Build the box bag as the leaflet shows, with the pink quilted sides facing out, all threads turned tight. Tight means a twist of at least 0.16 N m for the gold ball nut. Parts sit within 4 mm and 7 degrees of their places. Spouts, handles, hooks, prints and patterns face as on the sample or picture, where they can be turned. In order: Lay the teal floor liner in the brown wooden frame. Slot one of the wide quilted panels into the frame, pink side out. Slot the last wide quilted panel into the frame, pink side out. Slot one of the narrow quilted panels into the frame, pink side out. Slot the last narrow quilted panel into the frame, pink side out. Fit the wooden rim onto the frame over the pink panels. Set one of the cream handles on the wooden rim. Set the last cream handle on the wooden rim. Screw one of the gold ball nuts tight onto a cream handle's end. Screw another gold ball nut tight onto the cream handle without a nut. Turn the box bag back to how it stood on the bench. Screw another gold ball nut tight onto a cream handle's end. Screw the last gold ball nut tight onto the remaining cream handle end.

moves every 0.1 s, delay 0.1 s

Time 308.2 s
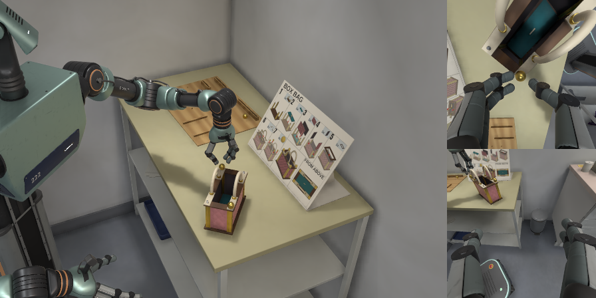C539 R442760442573550546553500415126t500425646i512574647m488574647e321743407 L503773577500600500411500455022t500520645i512480646m488481646e438735618

L499499500500468500500
L499500499500473500500
L499504500500482500500m500499500
L499509500500491500500
L499511500
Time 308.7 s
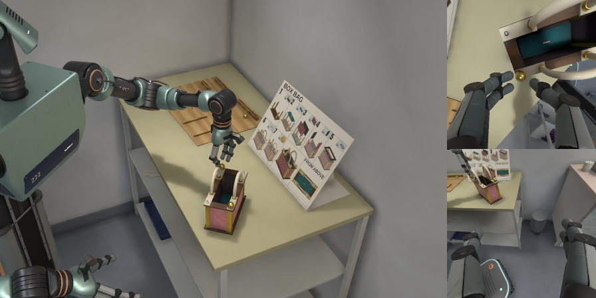C539 R442760442573550546553500415126t500425646i512574647m488574647e321743407 L503774577500600500445500417025t500522646i512479647m488479647e437736617

L499510500500499500500
L498506500
hold
hold
hold
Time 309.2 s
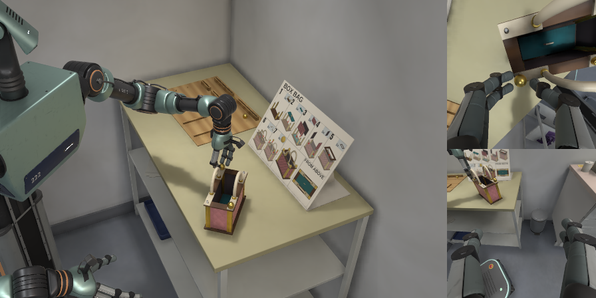C539 R442760442573550546553500415126t500425646i512574647m488574647e321743407 L503778577500600500446500416026t500522646i512479647m488479647e436738617

hold
Lt500496500i500505500m500505500
Lt500495500m500506500
Lt500495500i500506500m500506500
Lt500495500i500506500m500506500
Lt500495500i500506500m500506500
Lt500497500i500501500m500506500
